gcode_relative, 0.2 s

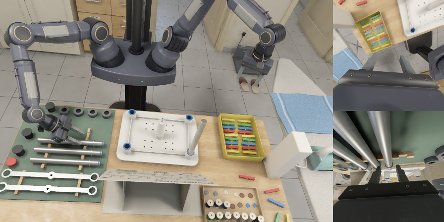R 520 -213 72, 1 70 -71, -100 1 0, 43. L 358 500 382, 0 0 -100, -44 -90 0, 66. Base. Camera 1086 65 1061, -61 10 -79, 0 99 13

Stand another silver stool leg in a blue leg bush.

T1 G91 G1 X-0.1 Y0.1 Z-14.7 A0.0 B0.1 C0.5 S42.7
